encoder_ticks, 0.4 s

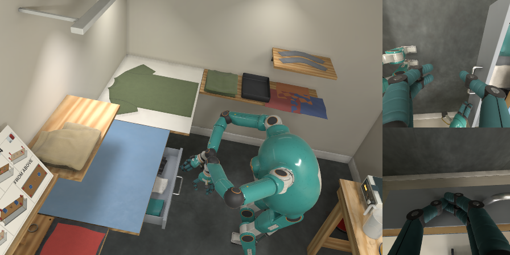R joints 88 44 -85 103 23 -71 6, 591 -80 733, 69 1 -72, -1 100 0, 0, tips 0 -5 145, 12 4 146, -12 3 145. L joints 113 73 -90 123 -90 74 74, 447 182 862, 9 0 -100, 100 0 9, 50, tips 0 34 145, 12 -33 147, -12 -33 147. Torso joints 403. Base. Camera 528 1424 2351, 3 -77 -64, -98 -14 13
3045,2554,1079,3222,2307,1235,2120,0,0,-5,145,12,4,146,-12,3,145,3336,2879,1026,3443,1020,2886,2893,50,0,34,145,12,-33,147,-12,-33,147,403,0,0,2048

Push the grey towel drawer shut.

3045,2534,1082,3156,2281,1273,2109,0,0,-3,144,12,2,146,-12,1,145,3336,2878,1026,3442,1020,2886,2892,50,0,35,146,12,-33,146,-12,-32,147,403,0,0,2048
